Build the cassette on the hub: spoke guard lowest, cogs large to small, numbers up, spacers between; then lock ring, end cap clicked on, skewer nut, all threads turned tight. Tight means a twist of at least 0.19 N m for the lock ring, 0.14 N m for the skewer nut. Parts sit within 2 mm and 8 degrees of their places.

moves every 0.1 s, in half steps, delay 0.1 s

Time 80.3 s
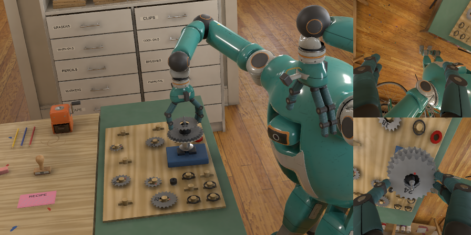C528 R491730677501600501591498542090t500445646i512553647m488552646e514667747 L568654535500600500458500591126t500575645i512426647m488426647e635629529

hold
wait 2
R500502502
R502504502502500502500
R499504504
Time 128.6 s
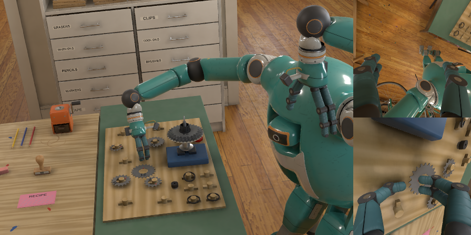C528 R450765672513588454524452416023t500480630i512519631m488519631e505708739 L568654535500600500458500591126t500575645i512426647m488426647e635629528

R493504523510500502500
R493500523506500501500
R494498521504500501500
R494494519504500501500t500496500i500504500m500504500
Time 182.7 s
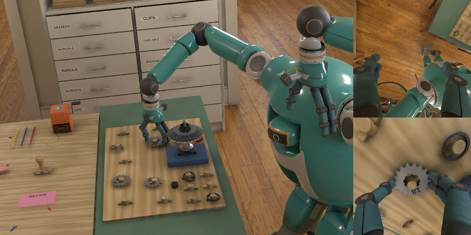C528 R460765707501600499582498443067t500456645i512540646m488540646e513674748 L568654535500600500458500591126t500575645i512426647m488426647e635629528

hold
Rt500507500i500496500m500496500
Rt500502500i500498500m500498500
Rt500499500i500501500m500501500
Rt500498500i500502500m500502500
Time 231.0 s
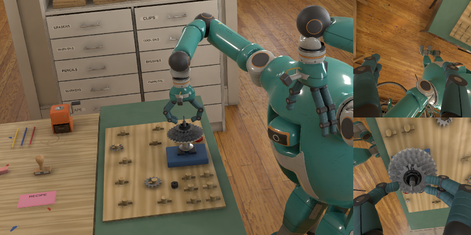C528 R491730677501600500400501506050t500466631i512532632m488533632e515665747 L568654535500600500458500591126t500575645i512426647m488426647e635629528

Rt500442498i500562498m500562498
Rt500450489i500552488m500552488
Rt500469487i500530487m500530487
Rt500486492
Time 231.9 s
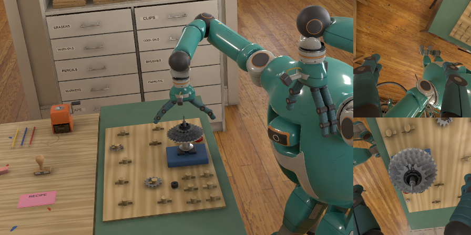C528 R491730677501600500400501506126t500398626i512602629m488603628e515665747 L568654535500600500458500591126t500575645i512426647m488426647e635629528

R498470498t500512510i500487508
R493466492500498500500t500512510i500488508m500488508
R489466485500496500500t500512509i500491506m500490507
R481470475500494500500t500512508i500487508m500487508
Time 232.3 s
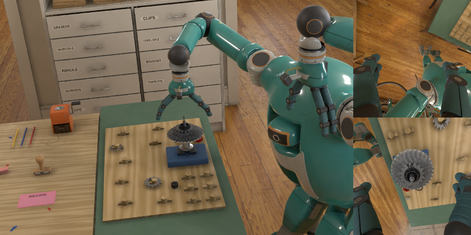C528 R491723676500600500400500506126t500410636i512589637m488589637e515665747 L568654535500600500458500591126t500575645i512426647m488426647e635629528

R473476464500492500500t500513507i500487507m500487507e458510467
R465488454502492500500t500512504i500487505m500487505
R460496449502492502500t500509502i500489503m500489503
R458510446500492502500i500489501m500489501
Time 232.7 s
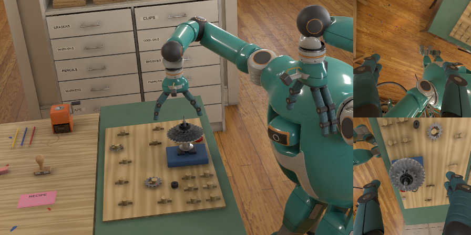C528 R485718669500600500400500500126t500425645i512575645m488575645e506667740 L568654535500600500458500591126t500575645i512426647m488426647e635629529

R460518449500490502500i500487500m500487500
R463530451500490500500t500502500i500488500m500488500
R465538454500490502500t500508500i500488500m500488500
R468546458500490502500t500511500i500488500m500488500
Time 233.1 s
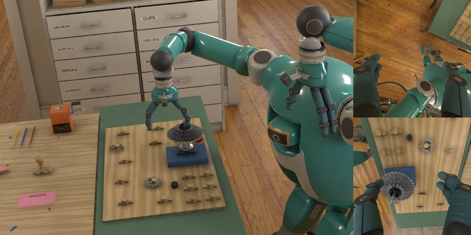C528 R476722658500600500400500493112t500430645i512560646m488560646e495673728 L568654535500600500458500591126t500575645i512426647m488426647e635629528

R471550463500492502500t500511500i500488500m500488500
R472554466500492502500t500509500i500488500m500488500
R476556468500490502500t500509500i500495500m500495500e482524468
R478560471500490502500t500509500i500495500m500495500e485524472
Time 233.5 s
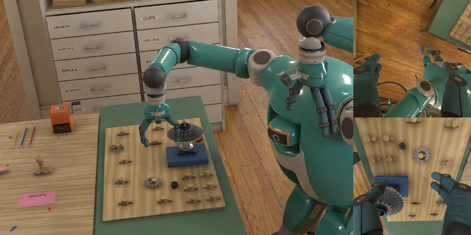C528 R469733649499600500401499486086t500443646i512546646m488546646e490680720 L568654535500600500458500591126t500575645i512426647m488426647e635629528

R478558471499490504500t500510500i500497500m500497500
R479560473500490502500t500510500m500497500
R481560475500492502500t500501500i500497500m500497500
R486556481498494502500t500503500i500494500m500494500
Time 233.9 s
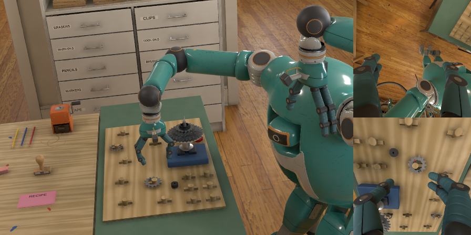C528 R463746643498600500402498479070t500454646i512541646m488541646e486686713 L568654535500600500458500591126t500575645i512426647m488426647e635630528

R489548485498494502500t500503500i500499500m500499500
R494540491500496502500i500498500m500498500
R497530495i500502500m500502500
R498520498i500502500m500502500
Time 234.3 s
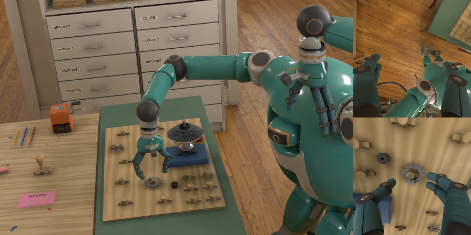C528 R461757639498600500403498475064t500457646i512538646m488538646e485692710 L568654535500600500458500591126t500575645i512426647m488426647e635630528

R500514500
R500510500
R500508500
hold
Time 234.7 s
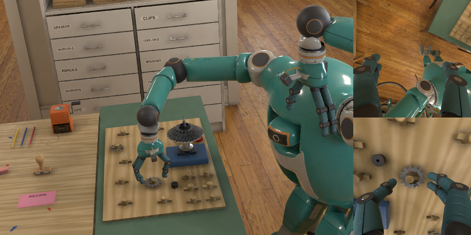C528 R461761639497600500403497475065t500458646i512540646m488540646e485694709 L568654535500600500458500591126t500575645i512426647m488426647e635630528

hold
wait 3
R500504500500498500500
R500510502
R500514502
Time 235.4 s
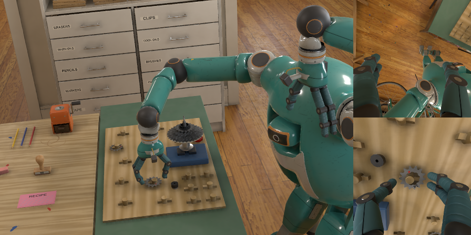C528 R461761639497600499403497474065t500458646i512540646m488540646e485695709 L568654535500600500458500591126t500575645i512426647m488426647e635630528

R500514500
R500512500
R500510500
hold
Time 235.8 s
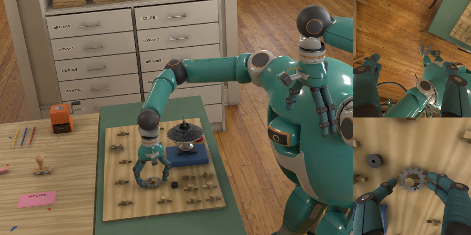C528 R460764639497600499404497474065t500458646i512540646m488540646e485696709 L568654535500600500458500591126t500575645i512426647m488426647e635630528

hold
Rt500504500i500497500m500497500
R500500500t500503500i500498500m500498500
Rt500503500i500497500m500497500
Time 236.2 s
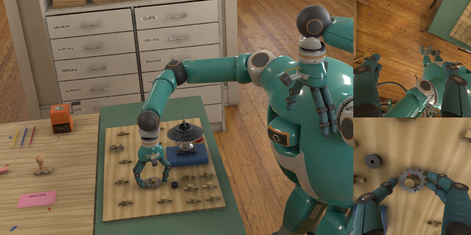C528 R460765639497600499404497474062t500460646i512539646m488539646e485696709 L568654535500600500458500591126t500575645i512426647m488426647e635630528

Rt500503500i500498500m500498500
Rt500506499i500495500m500495500
Rt500508499i500494500m500494500
Rt500508498i500494499m500494499
Rt500509499i500494499m500494499
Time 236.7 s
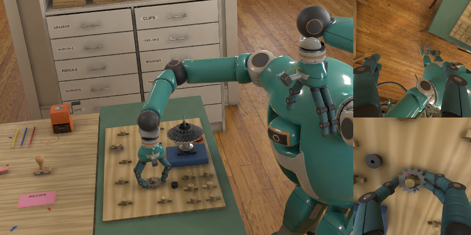C528 R461765639497600499404497474053t500464645i512534647m488534647e485696709 L568654535500600500458500591126t500575645i512426647m488426647e635630528

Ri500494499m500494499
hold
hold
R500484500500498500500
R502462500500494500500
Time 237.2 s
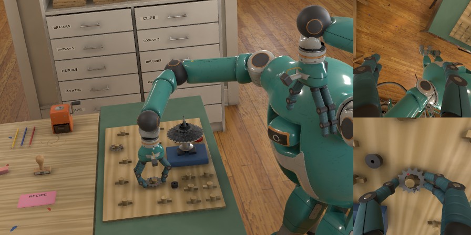C528 R461765639497600500404497474051t500464646i512533646m488533646e485696709 L568654535500600500458500591126t500575645i512426647m488426647e635630528

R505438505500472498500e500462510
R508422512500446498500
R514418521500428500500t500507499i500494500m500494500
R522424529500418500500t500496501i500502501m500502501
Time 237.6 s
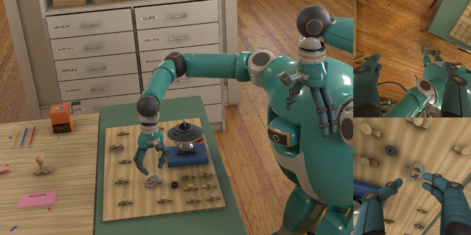C528 R462750641498600499415497447040t500472645i512529646m488528646e486689711 L568654535500600500458500591126t500575645i512426647m488426647e635630528

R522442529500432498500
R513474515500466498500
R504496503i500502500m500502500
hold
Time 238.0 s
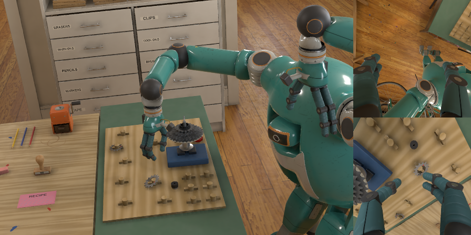C528 R466740645499600498442497419045t500468646i512530647m488530647e488683718 L568654535500600500458500591126t500575645i512426647m488426647e635630528

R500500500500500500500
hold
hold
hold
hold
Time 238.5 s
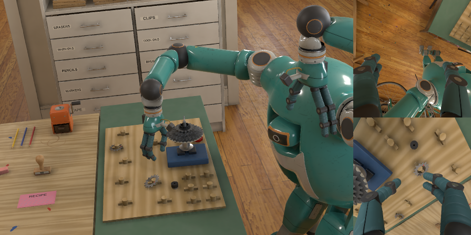C528 R466740645499600498442497418046t500468646i512531647m488531647e488683718 L568654535500600500458500591126t500575645i512426647m488426647e635630528

R498500498500502500500i500501500m500501500
R488502487500510500500t500491500i500509500m500509500
R475508474500522500500t500489500i500511500m500511500
R462528457500542500500
R455548450500556502500
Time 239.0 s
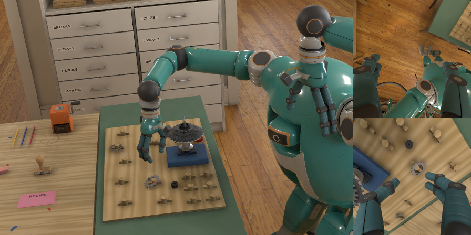C528 R463741643499600498435497424059t500461646i512537647m488537647e487685714 L568654535500600500458500591126t500575645i512426647m488426647e635630528

R465560464500554502500
R481560482500544502500
R495544495500524502500
R500524500
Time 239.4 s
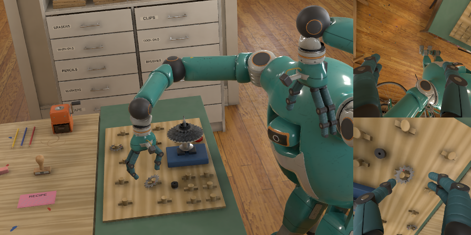C528 R455753635498600499411497454068t500457646i512542647m488542647e484692705 L568654535500600500458500591126t500575645i512426647m488426647e635630528

R500508500
hold
hold
hold
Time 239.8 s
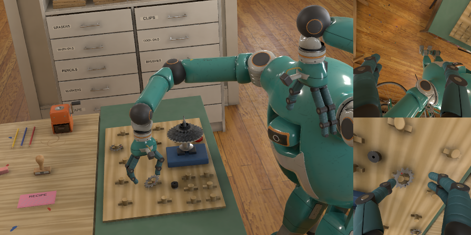C528 R455756635497600499410497457068t500457646i512542647m488542647e484693705 L568654535500600500458500591126t500575645i512426647m488426647e635630528

R500500500
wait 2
R496504501
R491508502
R493510503500502500500
R496510501
R500508502
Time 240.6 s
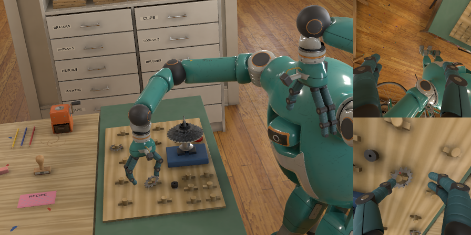C528 R454757635497600499410497457068t500457646i512542647m488542647e484694704 L568654535500600500458500591126t500575645i512426647m488426647e635630528

R502508500
R502506500
R504506501
R506504501
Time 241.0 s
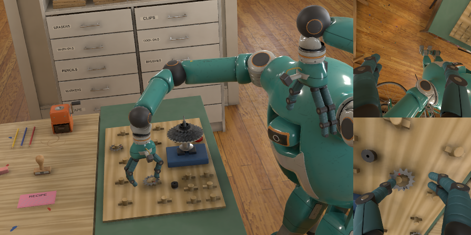C528 R454759635497600499410497457068t500457646i512542647m488542647e484695704 L568654535500600500458500591126t500575645i512426647m488426647e635630528

R506502501
R506502501
R506502501
R506502501
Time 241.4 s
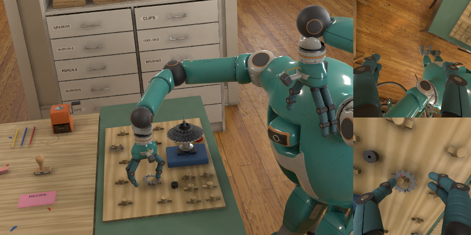C528 R456760635497600499410497457068t500457646i512542647m488542647e484695705 L568654535500600500458500591126t500575645i512426647m488426647e635630528

R508502502
R508500500
R506498499
R505494503
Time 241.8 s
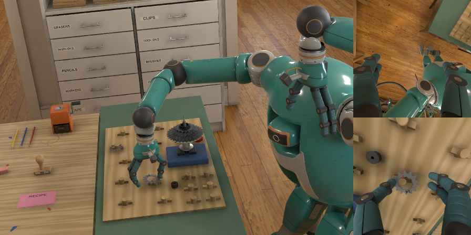C528 R457760636497600499410497457068t500457646i512542647m488542647e484695706 L568654535500600500458500591126t500575645i512426647m488426647e635630528

R507492506t500501500i500499500m500499500
R510496510500502498500t500504500i500497500m500497500e502488511
R513500515501506496500t500508500i500494500m500494500
R512502513500508498500t500501500i500499500m500499500
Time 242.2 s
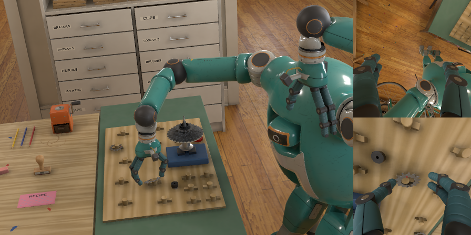C528 R459759637497600499409497458066t500458646i512541647m488541647e485694707 L568654535500600500458500591126t500575645i512426647m488426647e635630528

R508502510m500501500
R503502505500502500500
Rt500498500
hold
